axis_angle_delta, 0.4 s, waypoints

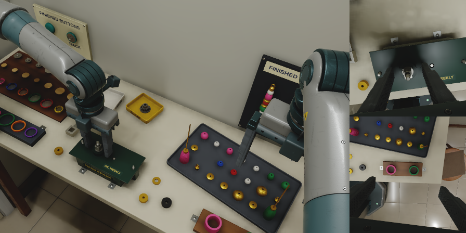R 523 -474 292, 0 0 -100, 0 -100 0, 128. L 484 -30 64, 0 0 -100, 11 -99 0, 56. Camera 136 -456 822, 57 32 -76, 55 -83 7

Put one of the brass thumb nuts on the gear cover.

right position: 0.0 0.0 0.0; rotation: -0.51 -0.85 -0.11 0.1
left position: -0.1 -0.3 5.6
